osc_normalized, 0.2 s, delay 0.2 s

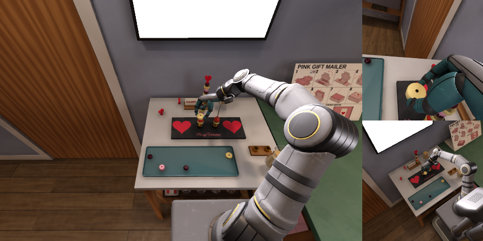R 483 68 183, -34 25 -91, 59 81 0, 15, tips 13 20 105, 13 58 106, 6 37 58. Base. Head -1 50. Camera 17 158 695, 65 -1 -76, -1 -100 0

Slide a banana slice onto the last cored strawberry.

[0.127, -0.178, 0.075, 0.002, 0.003, -0.211, 0.99, 0.000, 0.000, 0.000, 0.000, 0.000, 0.000, 0.000, 0.000, 0.000, 0.000, 0.000, 0.000, 0.000, 0.000]
